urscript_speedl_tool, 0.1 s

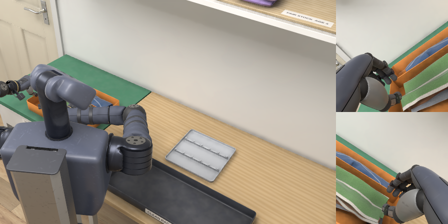R -351 1083 1337, 10 86 50, 40 -49 77, 23, tips 15 28 125, 21 66 125, 4 66 125, -12 66 121, -27 68 109. L -572 1083 1482, 30 85 43, -48 53 -70, 23, tips 15 -28 124, 21 -66 125, 4 -66 125, -12 -66 121, -28 -68 110. Camera 1183, 3 62 78, 100 -5 0

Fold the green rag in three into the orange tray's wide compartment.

speedl(in_tool([0.031, 0.054, -0.074, 0.40, 0.03, 0.08]), a=5) # right
rq_move(193) # right
set_thumb([0.000, 0.000, 0.000]) # right
set_index([0.000, 0.000, 0.000]) # right
set_middle([0.000, 0.000, 0.000]) # right
set_ring([0.000, 0.000, 0.000]) # right
set_little([0.000, 0.000, 0.000]) # right
speedl(in_tool([0.012, -0.047, -0.073, -0.41, 0.04, 0.07]), a=5) # left
rq_move(194) # left
set_thumb([0.000, 0.000, 0.000]) # left
set_index([0.000, 0.000, 0.000]) # left
set_middle([0.000, 0.000, 0.000]) # left
set_ring([0.000, 0.000, 0.000]) # left
set_little([0.000, 0.000, 0.000]) # left
